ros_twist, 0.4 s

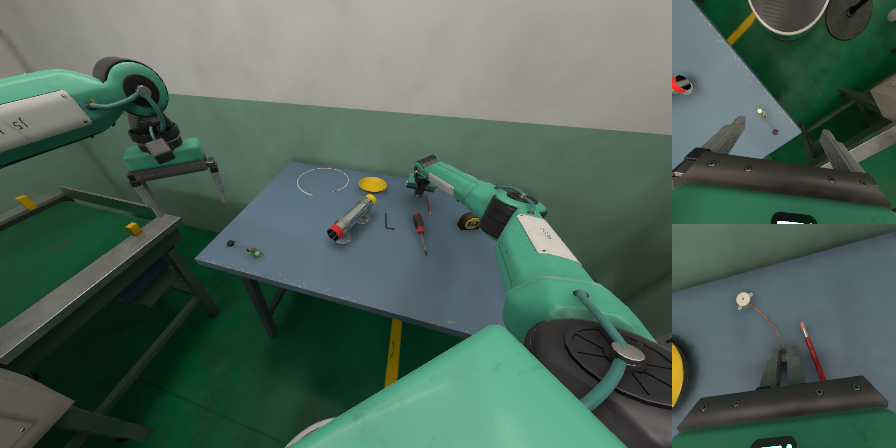R 746 -727 15, 35 -35 -87, -71 -70 0, 10. L 603 76 303, 0 0 -100, 0 100 0, 110. Camera 132 -37 579, 68 -31 -66, -42 -91 0

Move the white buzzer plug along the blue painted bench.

right_twist: {linear: {x: -0.006, y: 0.015, z: 0.012}, angular: {x: 0.00, y: 0.00, z: -0.02}}
right_gripper: {position: 0.008}
left_twist: {linear: {x: 0.000, y: 0.000, z: 0.000}, angular: {x: 0.00, y: 0.00, z: 0.00}}
left_gripper: {position: 0.110}
